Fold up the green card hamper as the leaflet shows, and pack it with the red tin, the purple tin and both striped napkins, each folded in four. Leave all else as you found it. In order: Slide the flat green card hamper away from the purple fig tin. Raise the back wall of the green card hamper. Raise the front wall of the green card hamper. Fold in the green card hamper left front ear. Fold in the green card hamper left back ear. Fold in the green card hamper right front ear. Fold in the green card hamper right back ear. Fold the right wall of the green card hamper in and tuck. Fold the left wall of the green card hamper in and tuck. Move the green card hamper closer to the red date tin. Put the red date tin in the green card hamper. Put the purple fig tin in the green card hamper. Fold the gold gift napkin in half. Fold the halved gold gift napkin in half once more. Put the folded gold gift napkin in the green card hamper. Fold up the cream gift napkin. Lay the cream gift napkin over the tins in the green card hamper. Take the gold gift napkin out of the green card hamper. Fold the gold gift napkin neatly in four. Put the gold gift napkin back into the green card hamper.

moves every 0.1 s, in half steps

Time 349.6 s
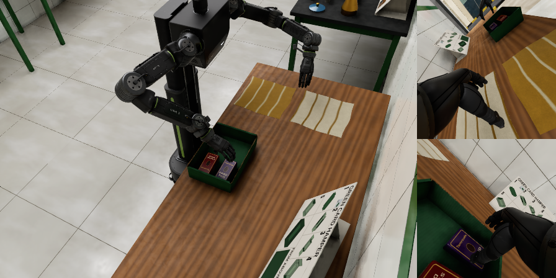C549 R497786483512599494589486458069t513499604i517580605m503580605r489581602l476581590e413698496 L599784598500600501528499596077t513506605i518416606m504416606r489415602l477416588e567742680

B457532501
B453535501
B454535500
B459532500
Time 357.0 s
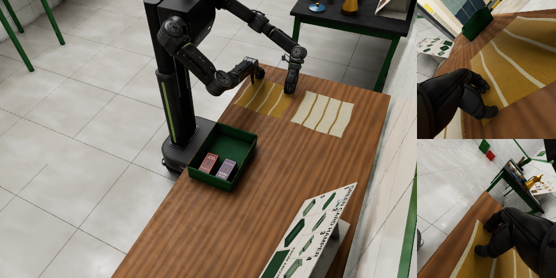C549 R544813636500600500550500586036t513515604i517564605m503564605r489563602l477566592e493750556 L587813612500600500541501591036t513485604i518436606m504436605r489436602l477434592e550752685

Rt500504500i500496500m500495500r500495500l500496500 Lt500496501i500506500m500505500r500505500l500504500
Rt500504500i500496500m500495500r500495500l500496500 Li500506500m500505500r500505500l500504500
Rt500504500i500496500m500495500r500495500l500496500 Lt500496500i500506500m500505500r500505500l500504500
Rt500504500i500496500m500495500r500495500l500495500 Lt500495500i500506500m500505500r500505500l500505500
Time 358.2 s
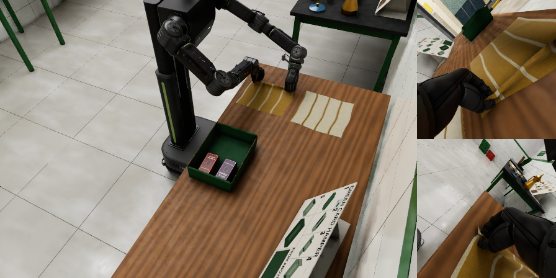C549 R544813636500600500550500586009t512527605i518549605m503547606r489543603l477548592e493750556 L587813612500600500541500591004t513472605i518456606m504455605r489455602l477451592e550752685

Rt500506500i500495500m500494500r500494500l500494500 Lt499495500i500506499m500505500r500506500l500505500
Rt500506500i500495500m501494500l500494500 Lm500505500r500506500l500505500
Rt500507499i500495500m501494499l500495500 Lt500499499i499506498m500506499l500506500
Rt500508499i500495499 Lt500492498m500503499l500505500
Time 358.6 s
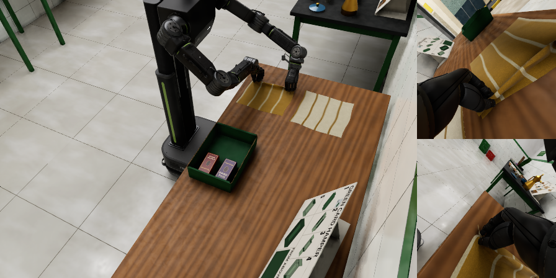C549 R544813636500600500550500586001t512530605i518545606m503541606r489538603l477541592e493750556 L587813612500600500541500591001t513473605i518458605m503459606r489461602l477458592e550752685

Rt500505499i500494499m500496499 Lt501487496i498507497m500503498
Rt500504499i500494498m500498499 Lt501484496i499508497m500503498
Ri499493498
Rt501511497i499497499m500497498
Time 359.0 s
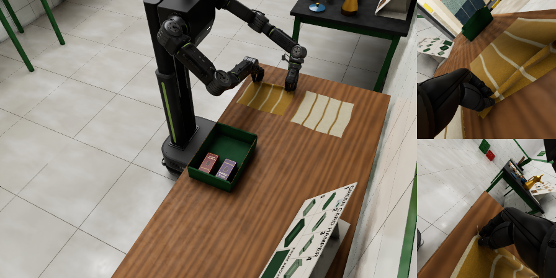C549 R544813636500600500550500586001t512529606i518543606m503541606r489538603l477540592e493750556 L587813612500600500541500591000t513470605i519458606m503459606r489461602l477460592e550752685

Rt501515496i499495498m500496498
Rt501518495i499494498m501495498 Lm501504498
hold
Ri499494498m501494498
Rt501518494
Rm500494497
R497504499
hold
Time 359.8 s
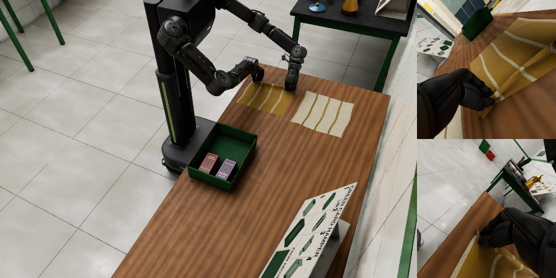C549 R544813636500600500550500586000t512530606i517543606m503541606r489538603l477540592e493750556 L587813612500600500541500591000t514470605i520458606m504459606r489461602l477460592e550752685

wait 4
R497492499 L497492499
R497482497e507486491 L495482498
R495468493 L493468494
R492456490i500492497 L492456490
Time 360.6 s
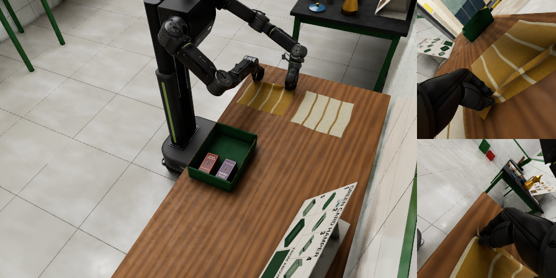C549 R544810635500600500550500586000t512530606i517543606m503541606r489538603l477540592e494748554 L587810612500600500541500591000t514469605i519458605m504459606r489461602l477460592e551752686

R488450485 L490450485
R486452480 L486450480
R483456472 L483454472
R481460467 L481460467
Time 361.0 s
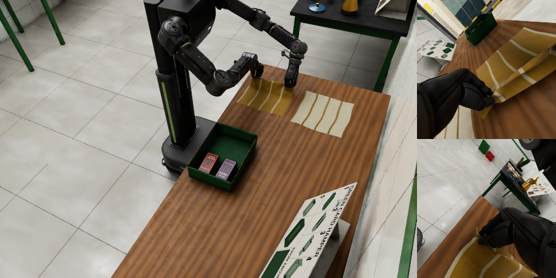C549 R542802632501600500550500586000t513530606i519543606m503542607r489538603l477540592e493745550 L585802609500600500541500591000t514469605i519458605m504459606r489461602l477460592e552750687

R479466463 L479464463
R478470459 L478470459e507488478
R475478458 L475476458
R475484458 L475482458
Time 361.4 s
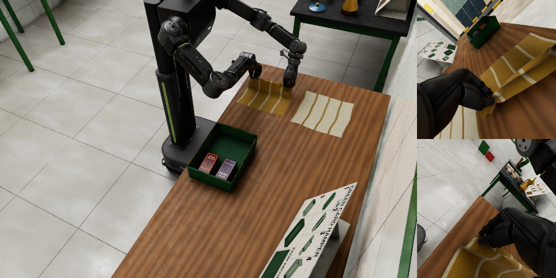C549 R539798626501600500550500586000t513530606i519543606m503542607r489538603l477540592e490742544 L582798602500600500541500591000t514469605i519458605m504459606r489461602l477460592e553749684

R481490469 L481488469
L488494481
hold
hold
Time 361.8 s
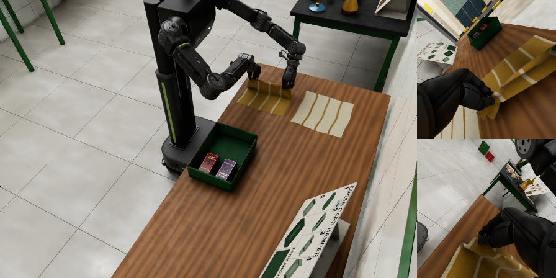C549 R537797622500600500550500586000t513530606i519543606m503542607r489538603l477540592e487740540 L580797599500600500541500591000t514469605i519458605m504459606r489461602l477460592e553748682

hold
hold
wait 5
R490500485 L491498487
R482500470 L482500470
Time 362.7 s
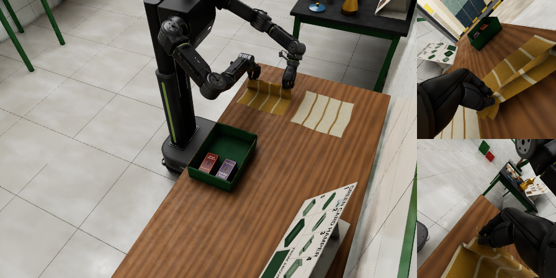C549 R537797622500600500550500586000t513530606i519543606m503542607r489538603l477540592e487740540 L580797599500600500541500591000t514469605i519458605m504459606r489461602l477460592e553748681

R475504458 L475504458
R474508454 L474508454
R474514454 L474514454
R475520456 L477518457
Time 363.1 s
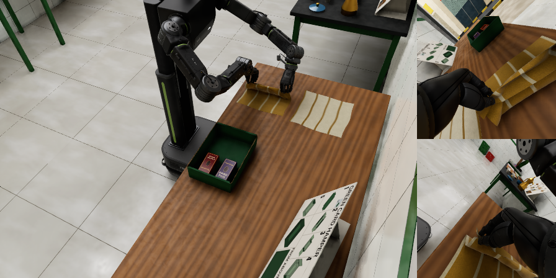C549 R534798615501600500550500586000t513530606i519543606m503542607r489538603l477540592e481739535 L577798592500600500541500591000t514469605i519458605m504459606r489461602l477460592e552749676

R476526460 L476524460
R479530461 L479528461
R480532465 L481532467
R482534470 L481532469
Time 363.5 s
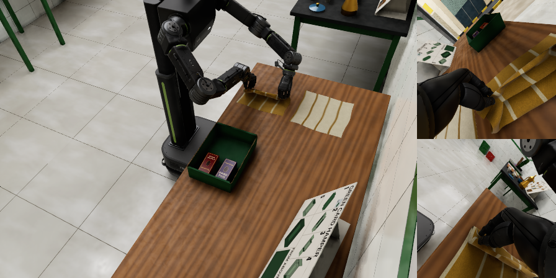C549 R530803609501600500550499586000t513530606i519543606m503542607r489538603l477540592e476739531 L573803585499600500541500591000t514469605i519458605m504459606r489461602l477460592e550750670

R484534476 L484532476
R487534482 L487532483
R491530487 L491530487
R492524490 L493524492
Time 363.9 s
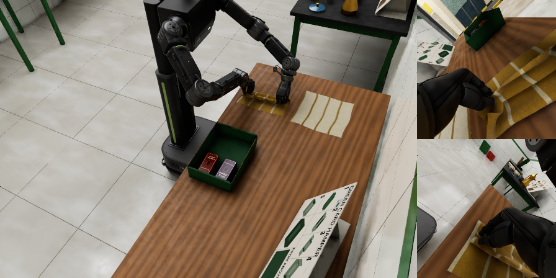C549 R528808605500600500550500586000t513530606i519543606m503542607r489538603l477540592e473741530 L571808582500600500541500591000t514469605i519458605m504459606r489461602l477460592e547752665

R496516495 L493516494
R497508497498500501500 L497508499
L498502501499500498500
hold
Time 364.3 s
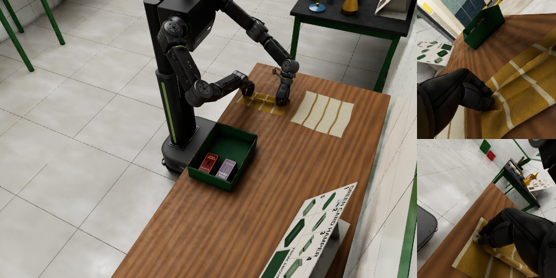C549 R528810604500600500550500586000t513530606i519543606m503542607r489538603l477540592e472741531 L571810581500600500541500591000t514469605i519458605m504459606r489461602l477460592e546752664

hold
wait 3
R498498505 L499498503
hold
hold
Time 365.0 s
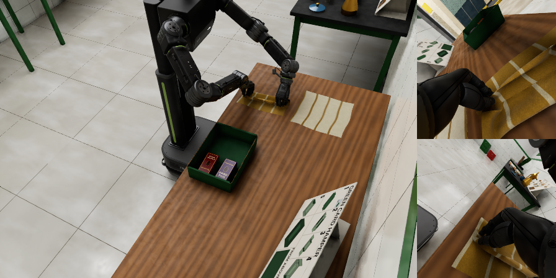C549 R528810604500600500550500586000t513530606i519543606m503542607r489538603l477540592e472741531 L571810581500600500541500591000t514469605i519458605m504459606r489461602l477460592e546752664

R499500503
R499500503
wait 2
Rt501514495i498496498m500497498r500503500l499502500 Lt500491497i498505498m500501499r500498500l499498500
R498498501t500500499i499508501m500510500r499513502l497510502 L499496503t499503499i500492501m499488501r499489501l496486502
Rt500483499i500519501m500520500r499527501l498525501 Lt499518500i500475502m499476501r499477501l497475502
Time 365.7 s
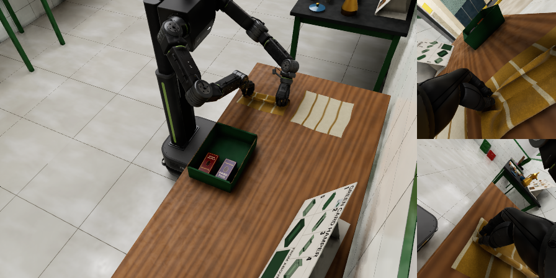C549 R528810604500600500550500586000t512532605i518545606m503544606r489543603l476543593e472742531 L571810581500600500541500591000t514469605i519458605m504457606r489458603l476456593e546752664

Rt500477499i500526500m501525499r499524500l500526500 Lt499522500i500474501m500474500r499471500l501476500
Rt500479499i500520499r501519498l502520498 L496498501t499519500i499481499m500483499r500480499l502483498
Rt500489499m500511499r502509498 Li499489497m500491499r502490499l502493498
Rt500496500l501505499 Li499494498r502496499l501494499
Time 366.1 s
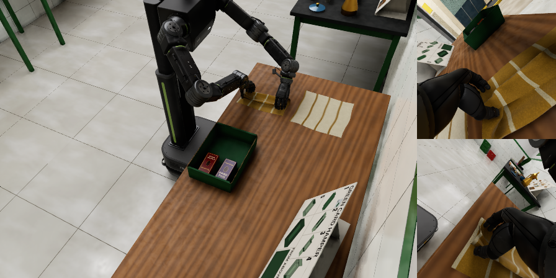C549 R528810604500600500550500586048t512509604i518570606m503569606r489569603l476570592e472741531 L571810581500600500541500591046t512491605i518433606m503431606r488431602l476431593e546752664

Rm500502500 Ll501496499
Rr500501500 Lr500499500
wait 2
R498498501
R498496501 L498496501
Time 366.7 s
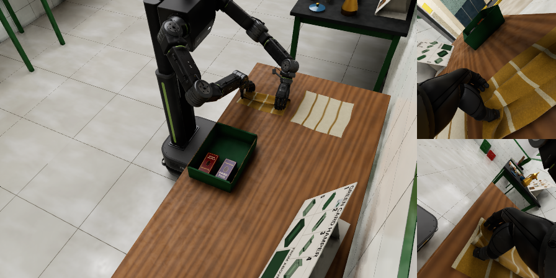C549 R528810604500600500550500586050t512508605i518571606m503570605r490571602l476573592e472741531 L571810581500600500541500591050t512492604i518430605m503430605r490429602l477427592e546752664

hold
R498496501
Re504492499 L498496501
L498496501
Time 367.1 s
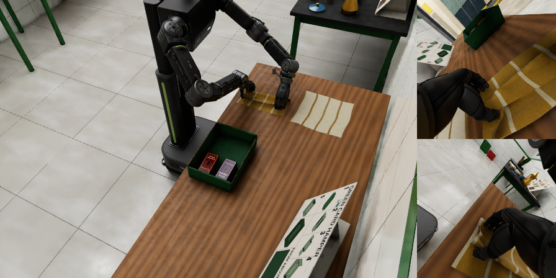C549 R528810604500600500550500586050t512508605i518571606m503570605r490571602l476573592e472741530 L571810581500600500541500591050t512492604i518430605m503430605r490429602l477427592e546752664

R498498501 L498496501
hold
hold
R499504503 L499504503
R500508504 L500510504
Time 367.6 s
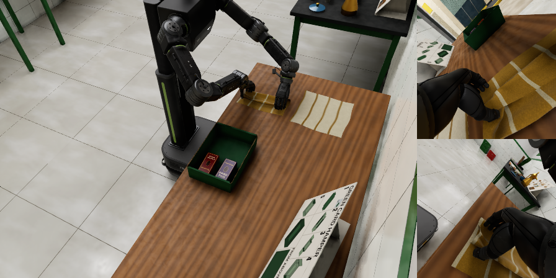C549 R528810604500600500550500586050t512508605i518571606m503570605r490571602l476573592e473740530 L571810581500600500541500591050t512492604i518430605m503430605r490429602l477427592e546752664

R496512501 L498512501
R494510496 L494510496
R492506490 L492506490
R491502487 L491502487
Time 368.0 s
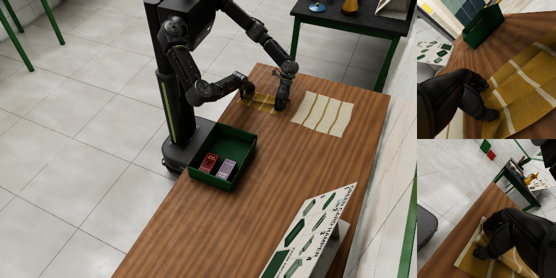C549 R528812604500600500550500586050t512508605i518571606m503570605r490571602l476573592e472741530 L570812580500600500541500591050t512492604i518430605m503430605r490429602l477427592e546752663

R490500485 L490498485
R490500485 L490498485
R490500485 L488498485
R490498485 L488498485
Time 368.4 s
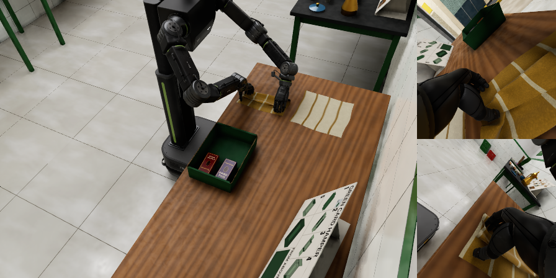C549 R526812601500600500550500586050t512508605i518571606m503570605r490571602l476573592e470740529 L569812577500600500541500591050t512492604i518430605m503430605r490429602l477427592e545752660

R490498485 L488498485
R490498485 L489498483
R489500483 L489498483
R489500483 L489498483
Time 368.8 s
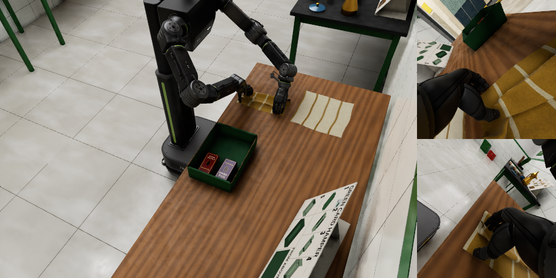C549 R525812598500600500550500586050t512508605i518571606m503570605r490571602l476573592e468739527 L568812574500600500541500591050t512492604i518430605m503430605r490429602l477427592e544751658

R490498485 L490498485
R491498487 L491498487
R494498490 L493498492
hold
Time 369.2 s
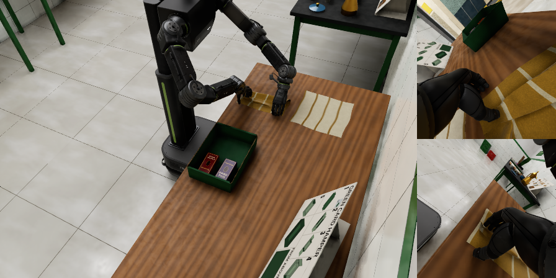C549 R523812595500600500550500586050t512508605i518571606m503570605r490571602l476573592e466738526 L566812572500600500541500591050t512492604i518430605m503430605r490429602l477427592e543751655

hold
hold
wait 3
R497500497 L494498496
R495500491 L492500490
